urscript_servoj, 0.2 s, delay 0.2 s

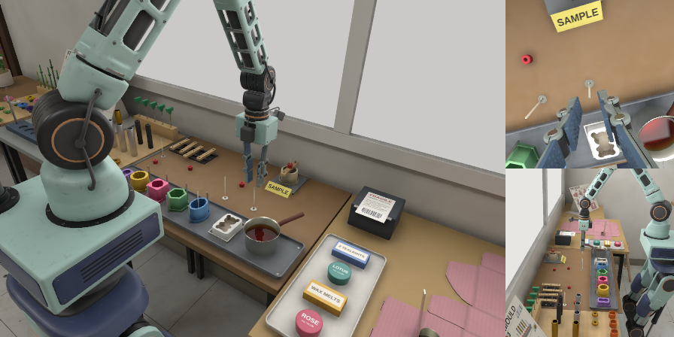R joints 23 34 15 116 -17 32 4, 455 -78 115, 0 -1 -100, 0 -100 1, 26. Torso joints 421. Base. Camera -229 -519 634, 72 47 -52, 56 -83 3
servoj([0.3954, 0.5931, 0.2624, 2.0296, -0.2950, 0.5562, 0.0744])
rq_move(207)
set_torso([0.421])
set_base([0.000, 0.000, 0.0000])

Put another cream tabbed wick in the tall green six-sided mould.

servoj([0.3671, 0.6612, 0.2294, 2.0245, -0.3194, 0.4916, 0.0968])
set_base([0.000, 0.000, 0.0002])
